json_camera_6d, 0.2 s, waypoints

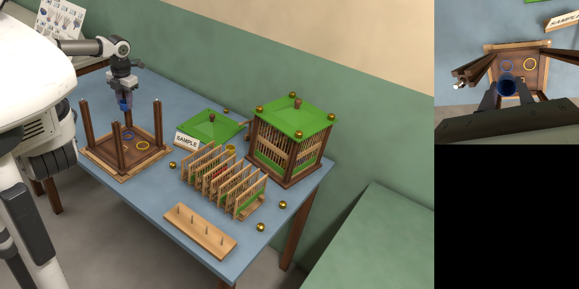R -348 -156 1289, -7 78 62, 86 37 -36, 38. Base. Camera 889, 7 -78 -63
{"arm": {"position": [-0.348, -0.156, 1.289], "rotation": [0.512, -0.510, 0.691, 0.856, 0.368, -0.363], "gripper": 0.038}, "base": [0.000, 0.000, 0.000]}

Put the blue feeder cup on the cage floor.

{"arm": {"position": [-0.353, -0.117, 1.317], "rotation": [0.497, -0.516, 0.698, 0.865, 0.359, -0.351], "gripper": 0.032}, "base": [0.000, 0.000, 0.000]}
